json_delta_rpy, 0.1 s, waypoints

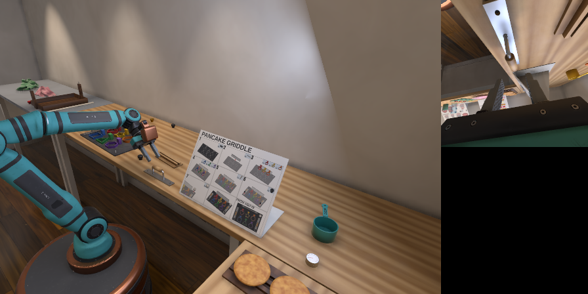R 337 -193 104, -5 -72 -70, 100 -6 0, 42. Base. Camera -375 -1085 695, 74 52 -43, 58 -81 3

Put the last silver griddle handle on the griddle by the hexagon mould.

{"arm": {"position": {"x": -2.0, "y": -22.4, "z": -46.7}, "rotation": {"roll": 0.0, "pitch": -0.1, "yaw": 0.3}}, "base": {"forward": -0.1, "left": 1.0, "turn_left": 0.0}}
